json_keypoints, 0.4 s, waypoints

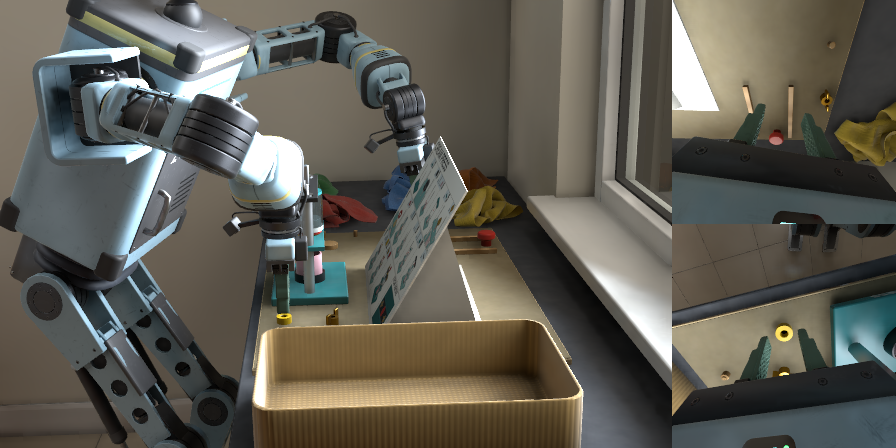R 327 -180 51, 0 0 -100, -24 97 0, 39. L 501 301 114, 17 1 -98, 0 100 1, 51. Base. Camera 784 -1714 654, -22 93 -28, 98 22 -3
{"right": {"points": [327.6, -180.5, 171.0, 334.6, -208.7, 51.0, 320.2, -151.7, 51.1]}, "left": {"points": [480.1, 299.4, 231.8, 500.8, 336.4, 114.0, 501.0, 264.9, 113.3]}, "base": [0.0, 0.0, 0.000]}

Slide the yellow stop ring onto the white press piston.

{"right": {"points": [327.7, -179.2, 146.4, 334.1, -208.3, 26.5, 319.8, -151.2, 26.3]}, "base": [0.1, -0.1, 0.000]}
